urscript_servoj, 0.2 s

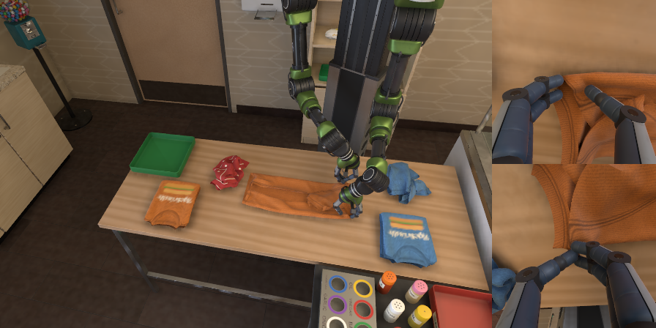R joints -55 8 84 38 -72 114, 295 202 70, -1 3 -100, 43 -90 -3, 0, tips 0 -3 140, 12 5 143, -12 6 144. L joints 22 -9 94 39 -82 93, 410 281 20, -1 2 -100, 49 -87 -2, 29, tips 0 23 145, 12 -23 147, -12 -23 147. Torso joints 745. Base. Camera 1246 515 1190, -50 -47 -73, -64 77 -6
servoj([-0.9576, 0.1321, 1.4639, 0.6564, -1.2537, 1.9879]) # right
rq_move(255) # right
set_thumb([0.000, -0.003, 0.140]) # right
set_index([0.012, 0.005, 0.143]) # right
set_middle([-0.012, 0.006, 0.144]) # right
servoj([0.3764, -0.1510, 1.6408, 0.6787, -1.4232, 1.6227]) # left
rq_move(196) # left
set_thumb([0.000, 0.023, 0.145]) # left
set_index([0.012, -0.023, 0.147]) # left
set_middle([-0.012, -0.023, 0.147]) # left
set_torso([0.745])
set_base([0.000, 0.000, 0.0000])

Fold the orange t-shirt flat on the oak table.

servoj([-0.9567, 0.1334, 1.4628, 0.6569, -1.2547, 1.9876]) # right
set_thumb([0.000, 0.016, 0.129]) # right
set_index([0.012, -0.011, 0.135]) # right
set_middle([-0.012, -0.011, 0.134]) # right
servoj([0.3727, -0.1498, 1.6333, 0.6754, -1.4168, 1.6236]) # left
rq_move(197) # left
set_index([0.012, -0.021, 0.147]) # left
set_middle([-0.012, -0.021, 0.147]) # left
set_base([0.000, 0.000, 0.0002])
